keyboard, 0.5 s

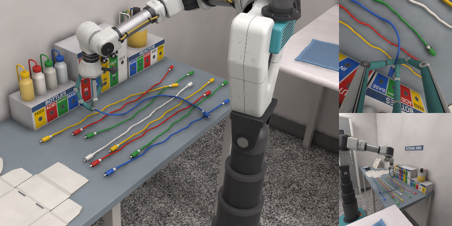R -256 962 1478, -7 100 6, -59 1 -81, 4, tips 0 -8 200, 8 5 200, -1 7 197. Base. Camera 1795, 2 55 83, 100 -3 0

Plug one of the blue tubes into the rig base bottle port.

> a11 f12 w12 e1 x4
